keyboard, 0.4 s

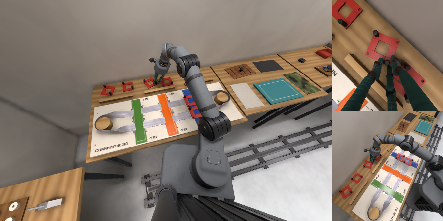R -82 661 683, -31 94 12, -16 -17 97, 28. Base. Camera 671, 0 86 52, 100 0 0

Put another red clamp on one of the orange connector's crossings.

> a1 f5
